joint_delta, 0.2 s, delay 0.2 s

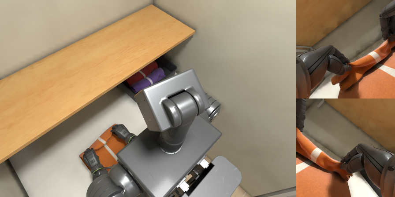R joints -1 17 -60 91 -86 -50 108, 415 6 53, 71 17 -68, 69 4 73, 0, tips 13 29 104, 18 42 106, 3 42 107, -10 39 103, -24 40 92. L joints -30 -1 1 104 -48 15 49, 399 160 60, 71 -18 -68, -68 5 -73, 0, tips 14 -29 104, 18 -43 106, 3 -40 106, -11 -38 102, -23 -40 92. Torso joints 841. Base. Camera -37 185 1078, 39 -40 -83, -69 -73 3

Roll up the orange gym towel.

R481507489511474481509499t506541474i496474485m502484491r500500500l500501500 L465492507513542527452501t506459474i496527484m502514491r500500500l500500500
